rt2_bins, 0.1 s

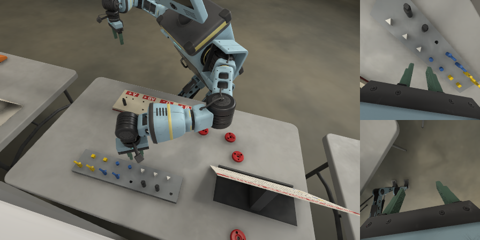R 400 -391 181, 0 0 -100, 16 -99 0, 80. L 585 414 116, 0 -1 -100, 97 -25 0, 32. Base. Camera 620 775 788, -33 -52 -79, -87 48 6

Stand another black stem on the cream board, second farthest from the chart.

0 128 128 128 128 128 128 70 131 146 125 128 128 128 180 128 128 128
